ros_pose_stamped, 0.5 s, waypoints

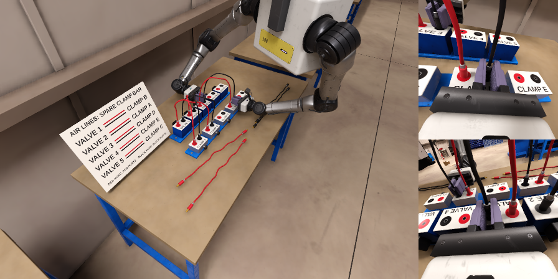R 287 -279 91, -50 86 -9, 87 50 0, 12. L 111 -214 66, 41 -91 -9, -91 -42 0, 12. Base. Camera 772 719 885, -33 -62 -71, -89 46 1
right_pose: {position: {x: 0.2865, y: -0.2789, z: 0.0913}, orientation: {x: -0.369, y: -0.638, z: -0.339, w: 0.585}}
right_gripper: {position: 0.0124}
left_pose: {position: {x: 0.1110, y: -0.2143, z: 0.0657}, orientation: {x: 0.621, y: -0.400, z: 0.568, w: 0.364}}
left_gripper: {position: 0.0124}
base: {forward: 0.0000, left: 0.0000, turn_left: 0.000}

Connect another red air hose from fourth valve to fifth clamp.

right_pose: {position: {x: 0.2866, y: -0.2790, z: 0.0913}, orientation: {x: -0.369, y: -0.637, z: -0.339, w: 0.586}}
right_gripper: {position: 0.0264}
left_pose: {position: {x: 0.1109, y: -0.2143, z: 0.0657}, orientation: {x: 0.621, y: -0.400, z: 0.568, w: 0.364}}
left_gripper: {position: 0.0278}
